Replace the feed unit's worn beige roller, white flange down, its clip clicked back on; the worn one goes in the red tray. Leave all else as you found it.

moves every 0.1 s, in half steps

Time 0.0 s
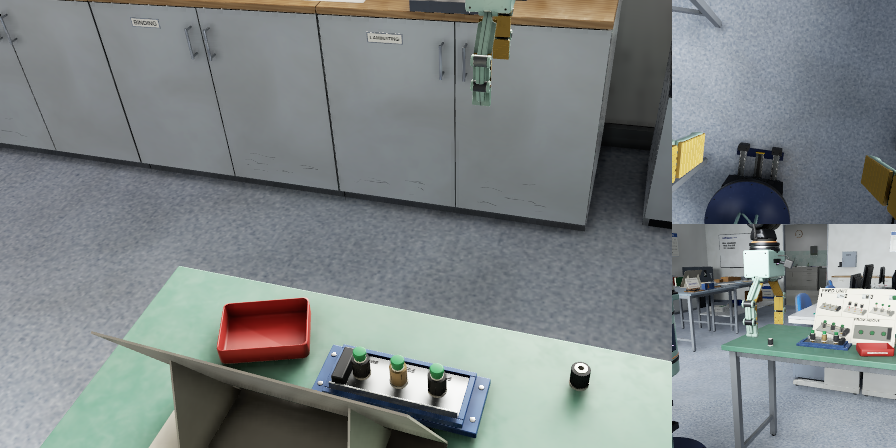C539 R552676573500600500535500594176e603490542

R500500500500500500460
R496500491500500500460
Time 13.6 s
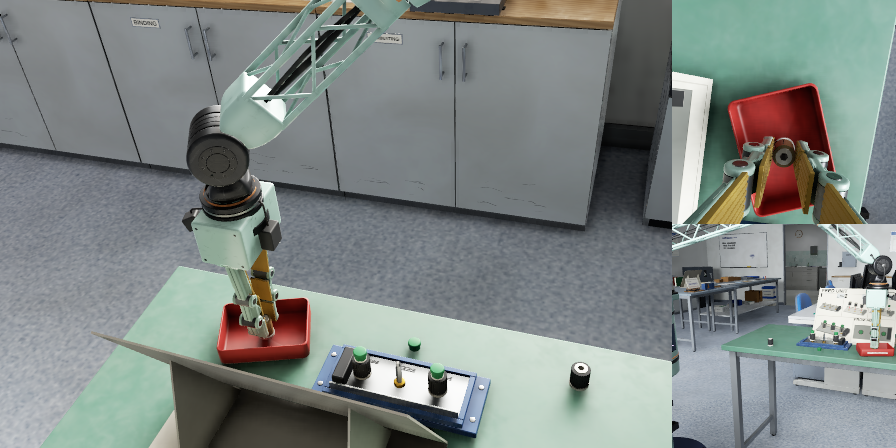C539 R441717464500600500535500594027e538566474

hold
R500502500500500500500
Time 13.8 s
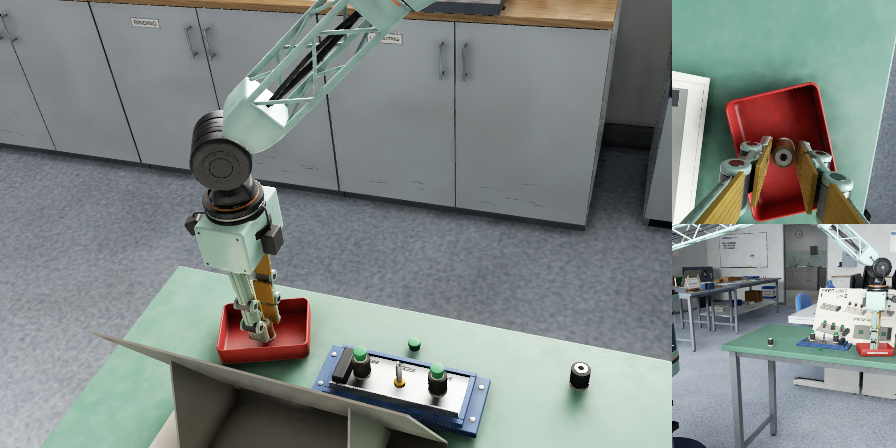C539 R441718464500600500535500594039e538566474

hold
hold
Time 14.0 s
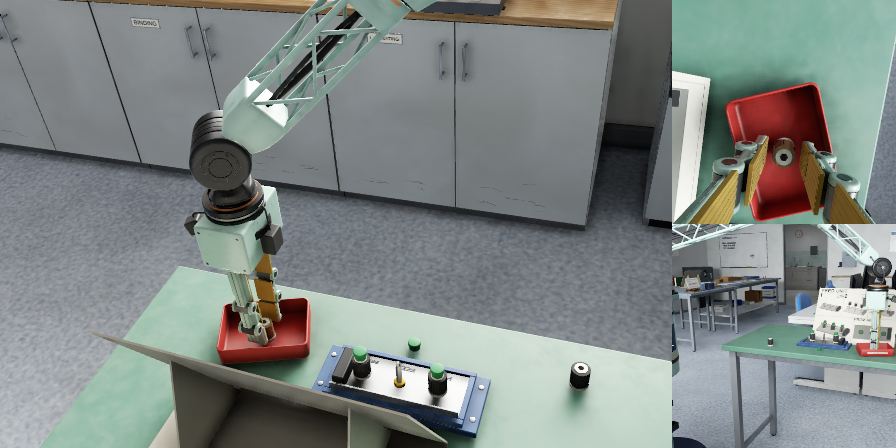C539 R441718464500600500535500594042e538567474

hold
hold
R500482500
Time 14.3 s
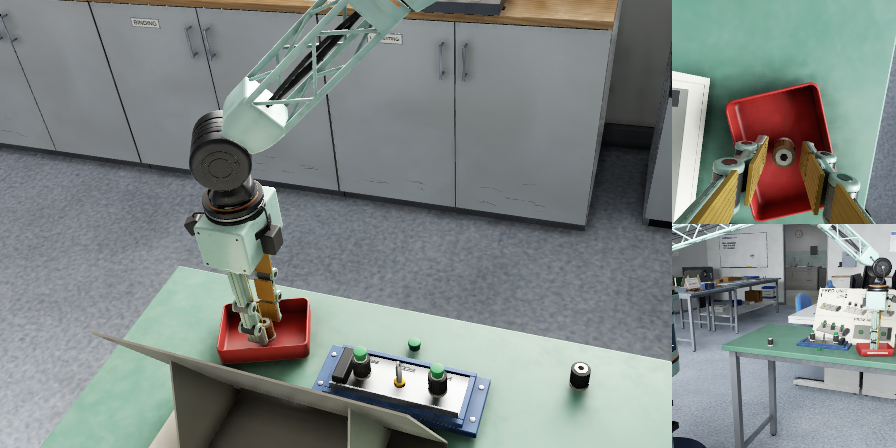C539 R441718464500600500535500594042e538567474

R500462500
R507432499
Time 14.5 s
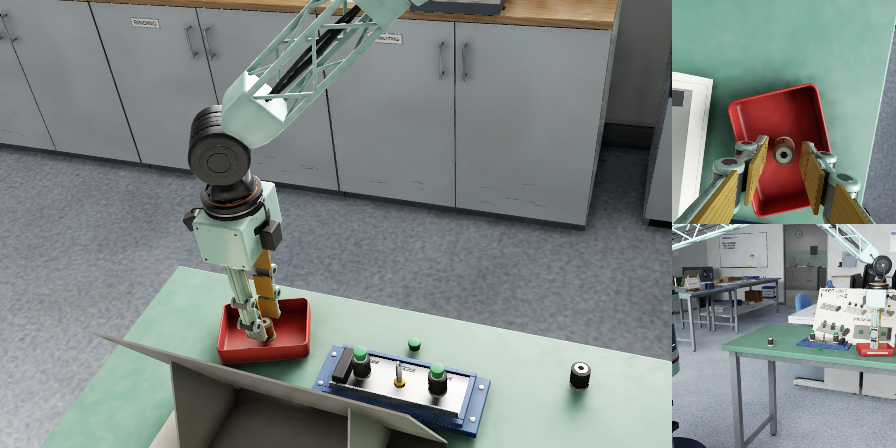C539 R441714464500600500535500594042e539564474

R519418495500498500503
R549428486500494500500
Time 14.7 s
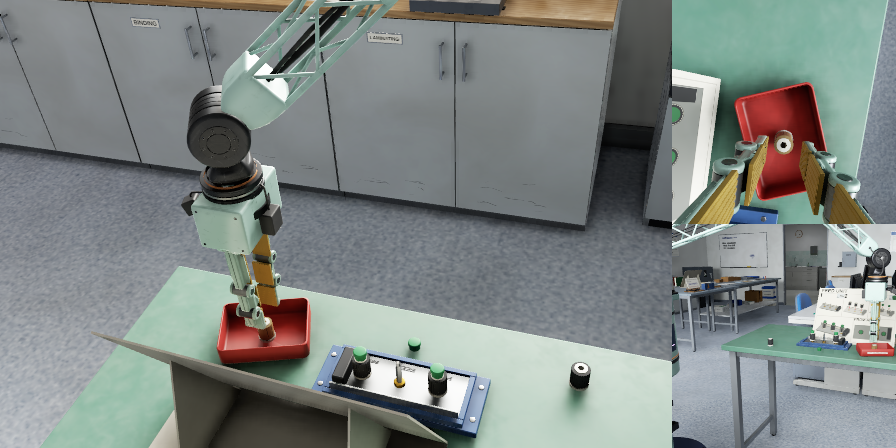C539 R443706464499600500535500594042e541556474

R579454477501492498500
R599484470499490497500
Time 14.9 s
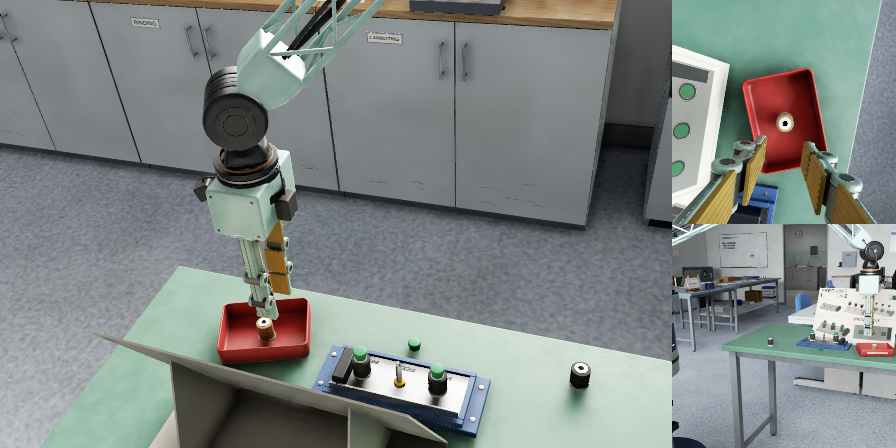C539 R451701462498600500532501595045e546546472

R607494468500488496500
R613498469500488496500
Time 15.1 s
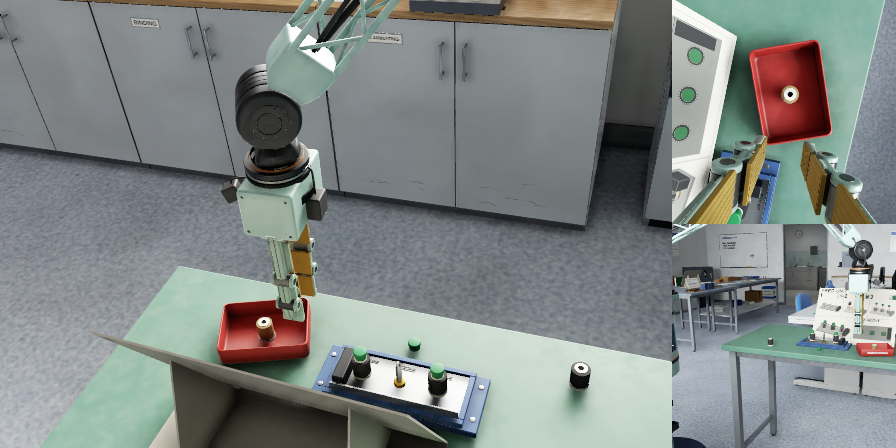C539 R462700458498600500528501596045e551537470

R611500468500490496500
R610500470500490496500
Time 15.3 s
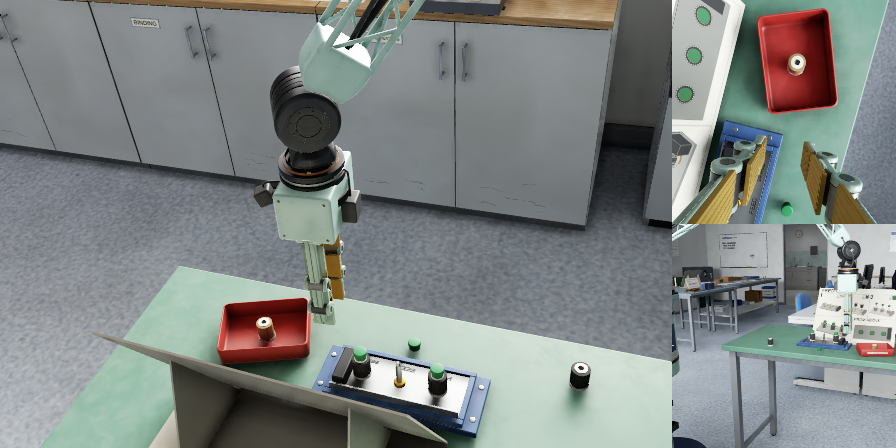C539 R474700455498600500524501597045e556530468

R610500470501488494500
R613500469501488494500
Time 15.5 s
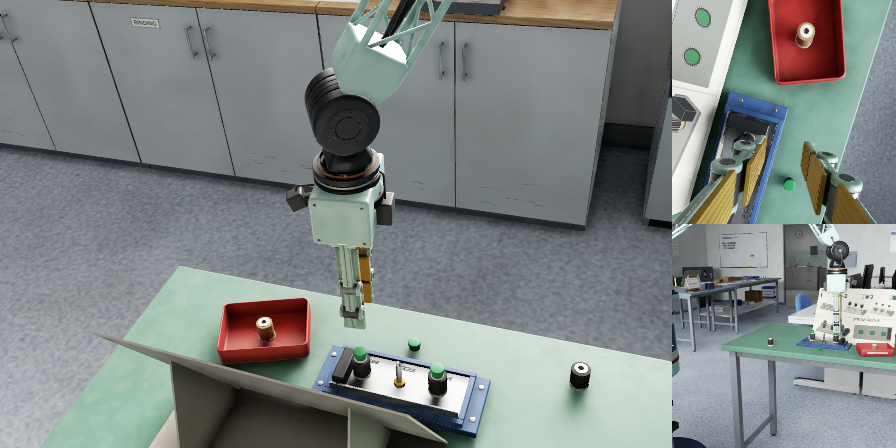C539 R485700452498600500520500598045e560524465

R611500468500490496500
R611502468500490496500
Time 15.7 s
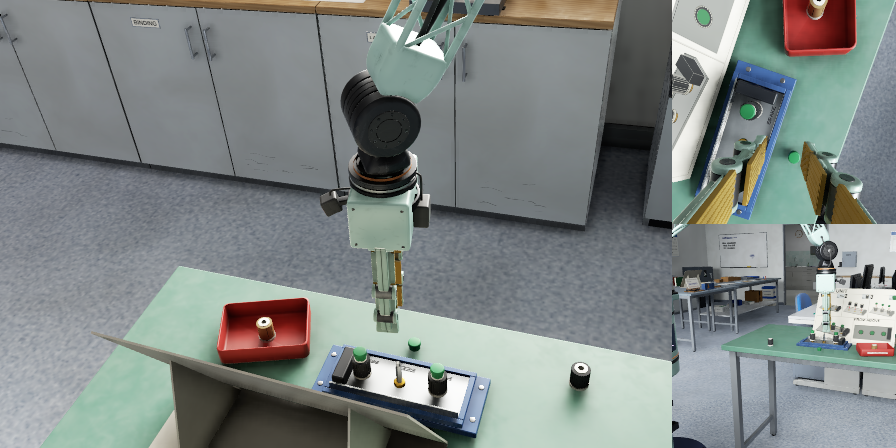C539 R497700448497600500517500599045e565518462

R611502468499488493500
R610500470499488493500
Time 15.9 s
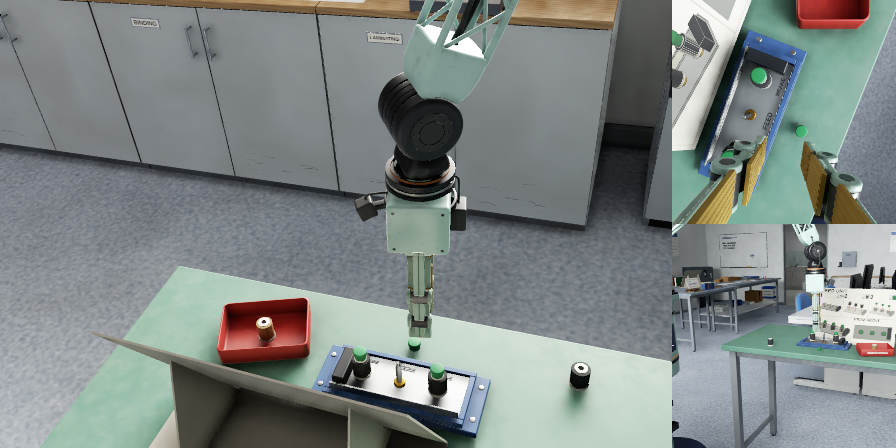C539 R509700445498600500512500599045e569514459

R610500470500488496500
R610500470500488496500
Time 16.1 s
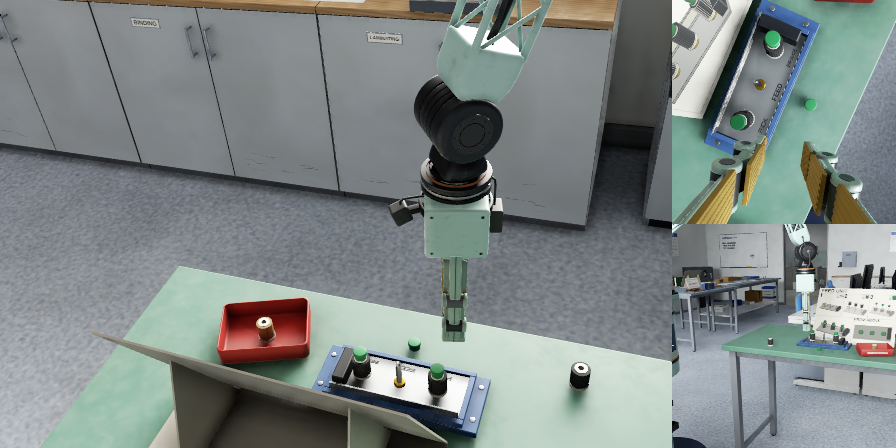C539 R520700442498600500508500600045e573510456

R610500467500490496500
R609502469500490496500
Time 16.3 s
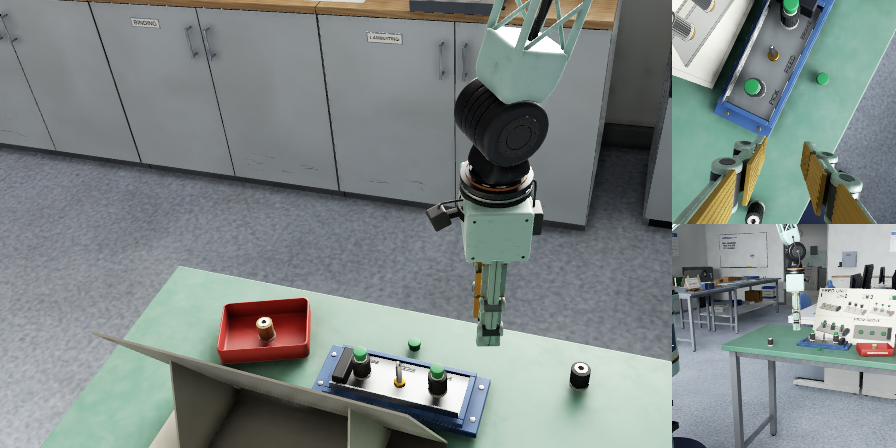C539 R532700438498600500504500600045e577506452

R611502468500488496500
R610504470498488495500
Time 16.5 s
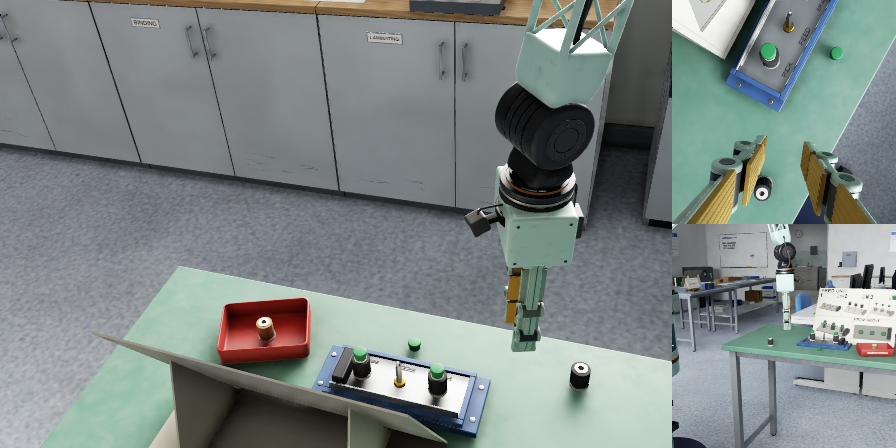C539 R544700435497600500500500600045e582504448

R605508471498490495500
R583528477500492496500
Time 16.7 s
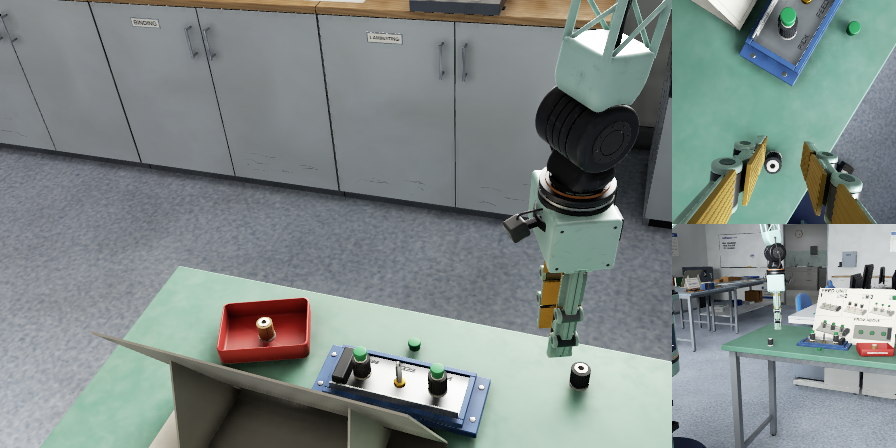C539 R555701432498600500496500600045e585502444

R557546484501494494500
R529548493
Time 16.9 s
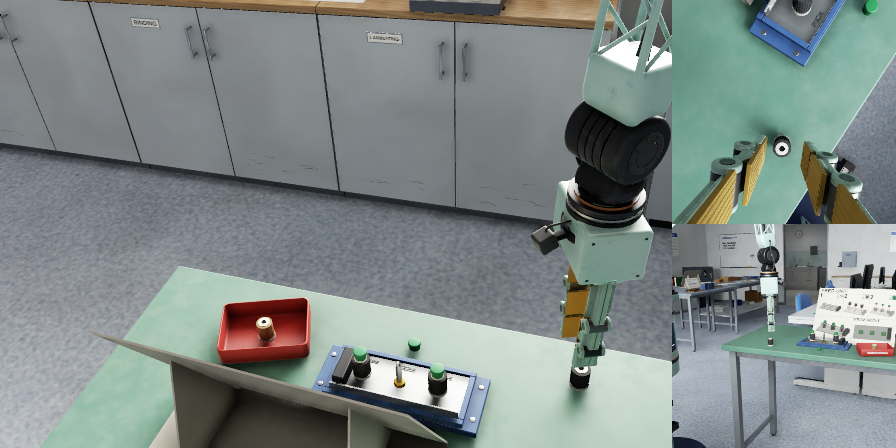C539 R562705430498600500494500600045e584505439

R512536500
R502516501
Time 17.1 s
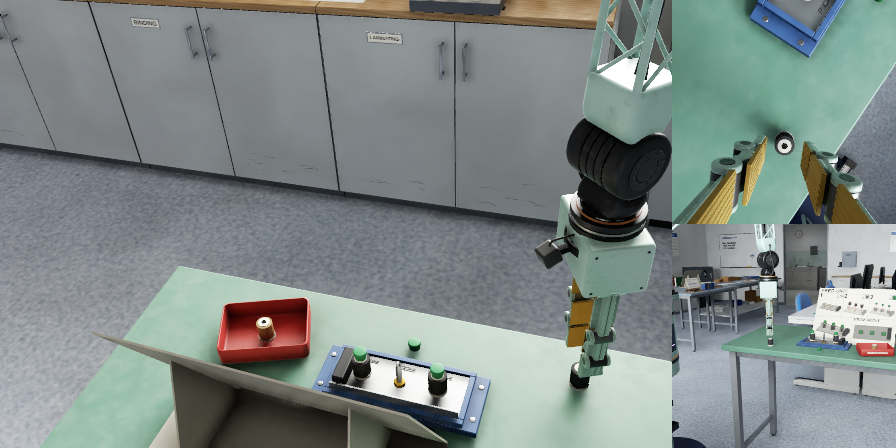C539 R563709430500600500493500600045e581508438

R498506499
hold
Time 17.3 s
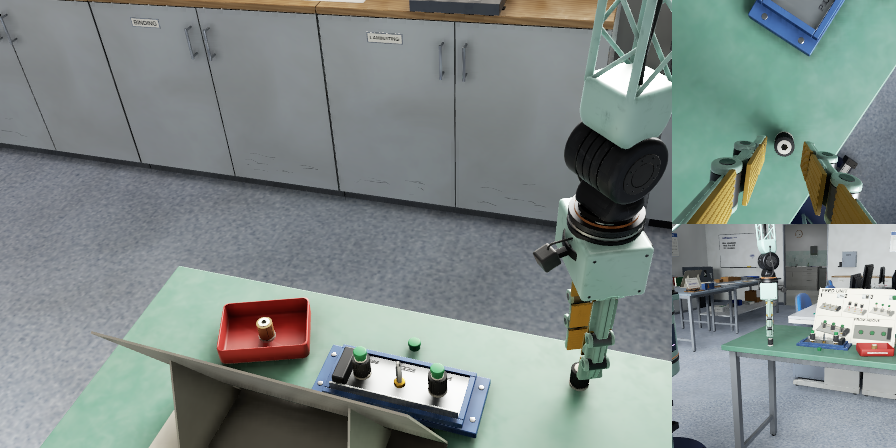C539 R563710430500600500494500600045e581509438

hold
R500510500500502500500
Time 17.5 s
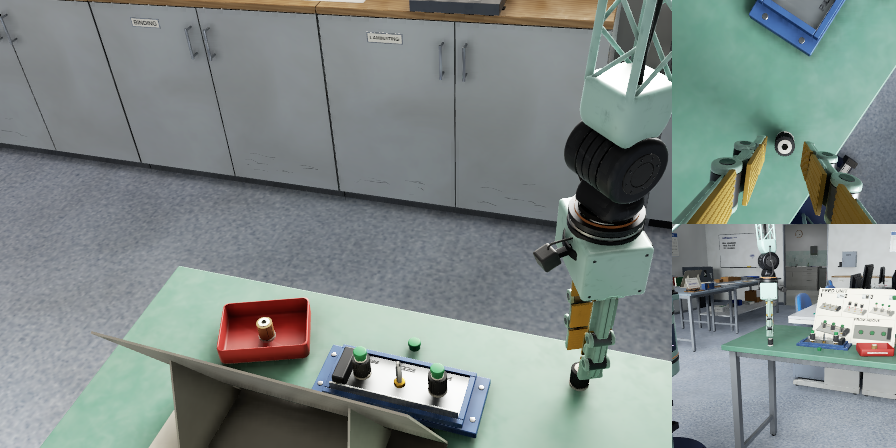C539 R563710430500600500494500600045e581509438

R500522500
R500534500499502502500
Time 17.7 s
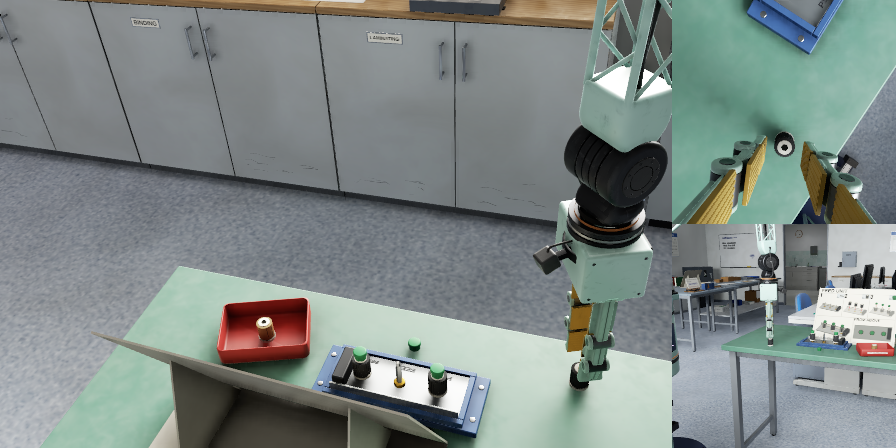C539 R563712430500600500494500600045e579511437

R500538500
R500530500500502500500
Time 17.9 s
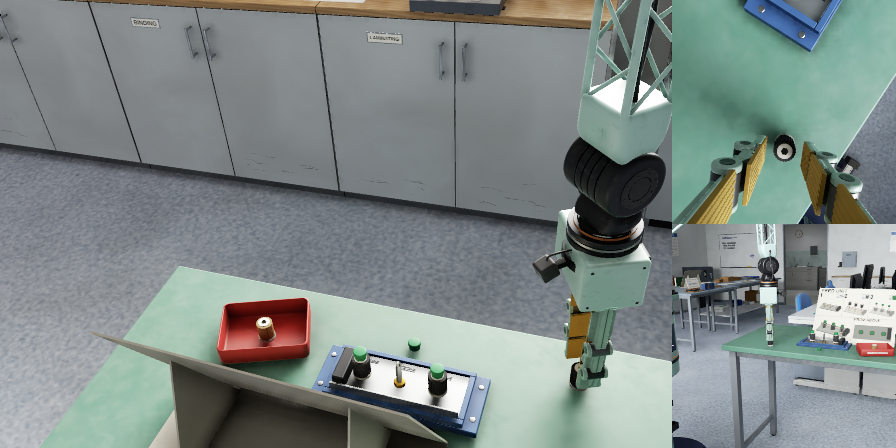C539 R563716430500600500495500600045e576514436

R500520500
R502510501
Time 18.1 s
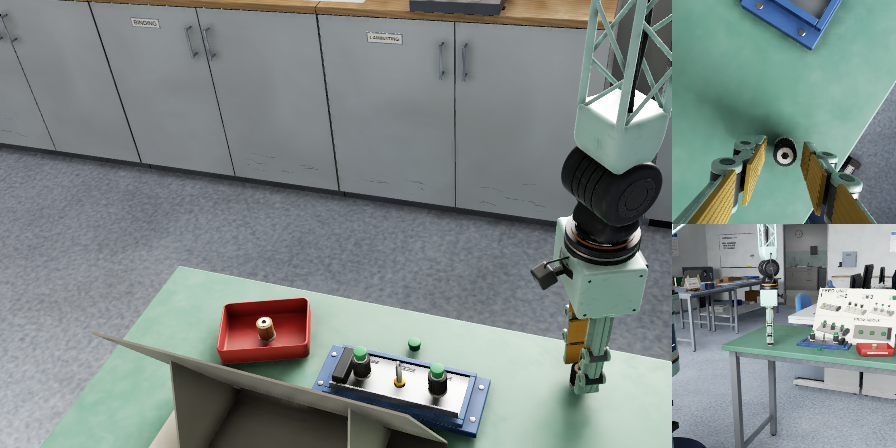C539 R563718430501600500496500600045e575516435

hold
hold
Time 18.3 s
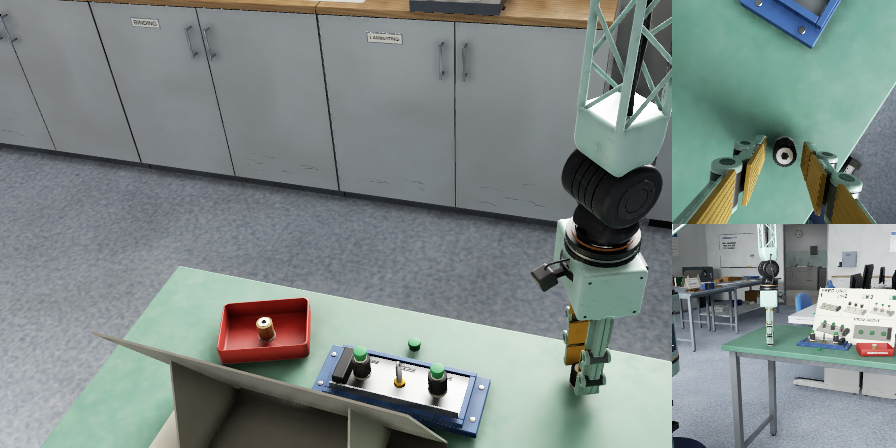C539 R563719430500600500496500600045e575517435

R500498500500500500460
R500500500500500500460
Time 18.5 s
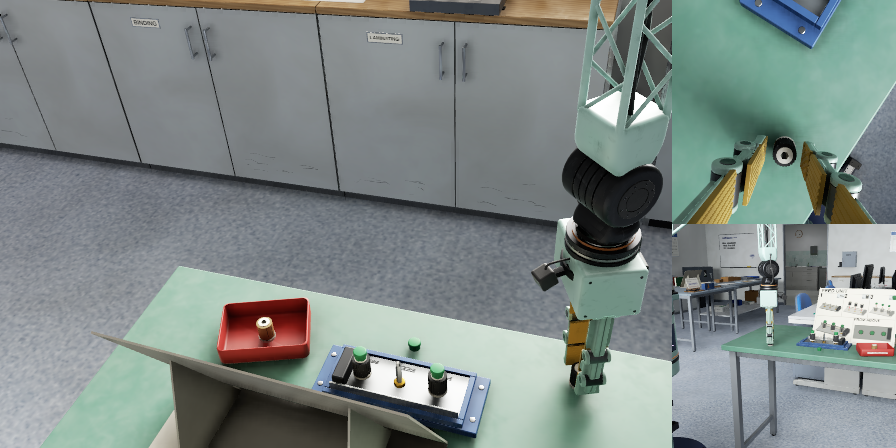C539 R563719430500600500496500600040e575517435

R500500500500500500460
R500500500500500500467
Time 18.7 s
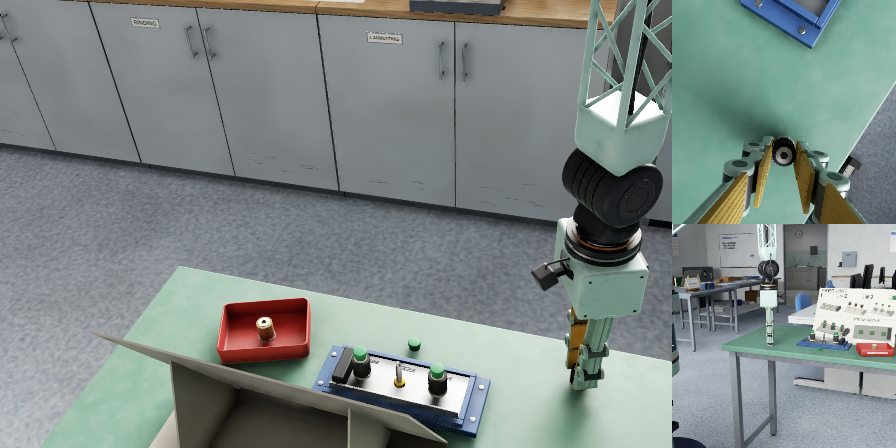C539 R563719430500600500496500600027e575517435

hold
hold
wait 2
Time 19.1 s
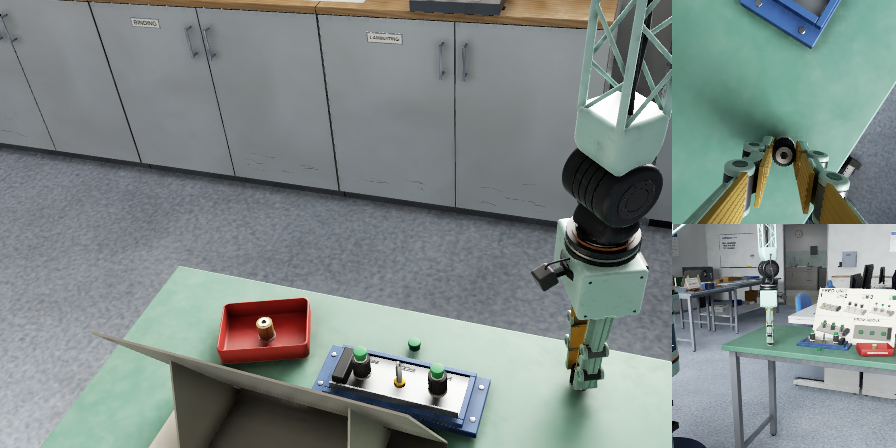C539 R563719430500600500496500600027e575517435

R500484500
R500466500
